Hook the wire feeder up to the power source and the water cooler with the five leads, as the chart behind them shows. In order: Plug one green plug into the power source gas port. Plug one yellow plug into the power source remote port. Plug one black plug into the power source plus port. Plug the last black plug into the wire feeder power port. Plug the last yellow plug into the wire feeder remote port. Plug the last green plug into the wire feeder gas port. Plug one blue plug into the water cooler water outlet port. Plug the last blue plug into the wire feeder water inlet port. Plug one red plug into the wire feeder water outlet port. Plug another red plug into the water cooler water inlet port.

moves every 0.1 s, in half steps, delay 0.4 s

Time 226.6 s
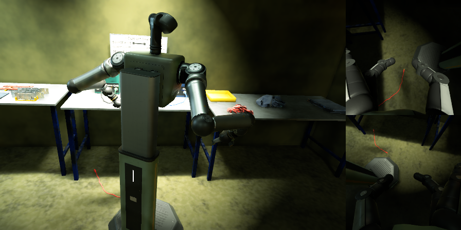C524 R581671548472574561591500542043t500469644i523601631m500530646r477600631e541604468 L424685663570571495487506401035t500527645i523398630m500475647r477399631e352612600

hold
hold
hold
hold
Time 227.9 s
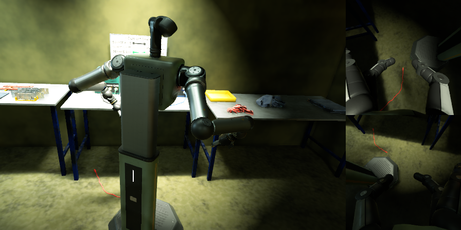C524 R581677548472574561591500542043t500469644i523601631m500530646r477600631e541610468 L423693662569572489478506403035t500527645i523398630m500475647r477399631e351617604

R500540500e500540500 L500540500e500538500
R500540500e500538500 L500540500e500538500
R500538500e500538500 L500538500e500538498
R500538500e500538500 L500536500e500538498
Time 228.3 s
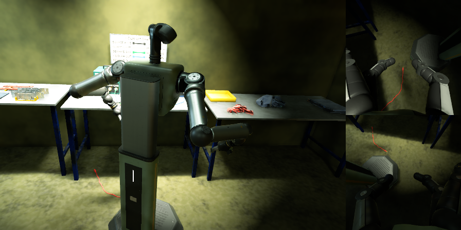C524 R581687548472574561591500542043t500469644i523601631m500530646r477600631e541618468 L423703662569572489478506403035t500527645i523398630m500475647r477399631e352624605

R500536498e500538498 L500536500e500538498
R500540498e500540500 L502540500e500540498
R500538500e500540500 L502538500e500540500
R500540500e500540500 L500540502e500540500
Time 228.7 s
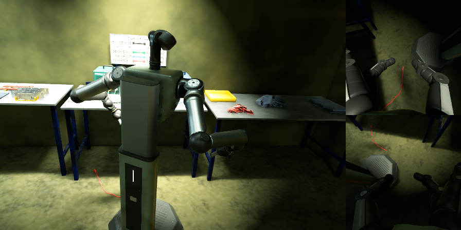C524 R581696548472574561591500542043t500469644i523601631m500530646r477600631e541628468 L423712662569572489478506403035t500527645i523398630m500475647r477399631e352634605

R500540500e500540500 L500540502e500540498
R502538500e500540500 L500536500e500538498
R502538500e500538500 L500536498e500538498
R500538500e500538500 L502538500e500538498
